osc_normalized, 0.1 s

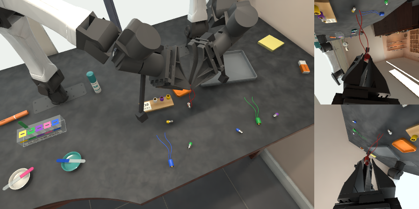R 357 65 159, 12 83 -54, -71 -31 -63, 28. L 355 96 150, 22 -94 -24, 91 12 39, 13. Camera 646 -129 574, -54 21 -82, 44 90 -6

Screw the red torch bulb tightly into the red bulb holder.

[-0.004, -0.005, 0.004, -0.037, -0.277, 0.177, 0.49, 0.000, 0.000, 0.000, 0.000, 0.000, 0.000, 0.76]
